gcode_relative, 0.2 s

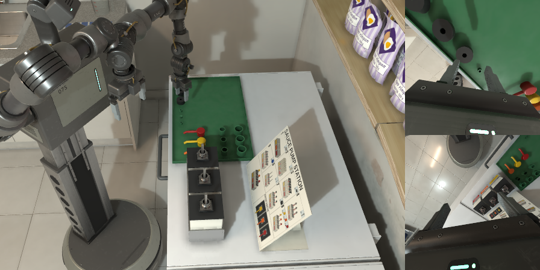R 313 48 542, 0 0 -100, 0 100 0, 110. L 90 594 74, 0 0 -100, 97 -23 0, 58. Base. Camera 1050 -587 1434, -39 55 -74, 82 58 0

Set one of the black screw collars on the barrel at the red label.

T2 G91 G1 X-14.4 Y8.8 Z-7.7 A0.1 B0.0 C1.2 S58.2
